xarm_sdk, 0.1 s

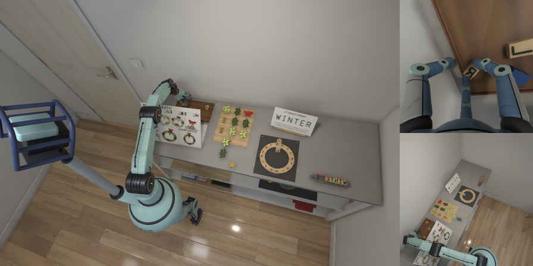R 725 34 886, 21 -26 -94, -57 75 -33, 39, tips 0 -35 146, 21 11 147, -21 11 147. Base. Camera -188 -579 2266, 41 27 -87, 27 -95 -17
arm.set_servo_cartesian([724.9, 34.0, 885.7, -160.7, 0.5, -142.9])
arm.set_gripper_position(234)
arm.move_thumb(0.0, -35.3, 146.2)
arm.move_index(21.0, 11.3, 147.1)
arm.move_middle(-20.7, 11.0, 147.5)
base.move(0.0, 0.0, 0.0)

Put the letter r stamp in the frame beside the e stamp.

arm.set_servo_cartesian([725.0, 33.8, 885.4, -160.7, 0.5, -142.9])
arm.set_gripper_position(146)
arm.move_thumb(0.0, -35.4, 146.2)
arm.move_index(11.7, 10.4, 143.8)
arm.move_middle(-10.5, 9.1, 144.0)
base.move(0.0, -0.2, 0.0)
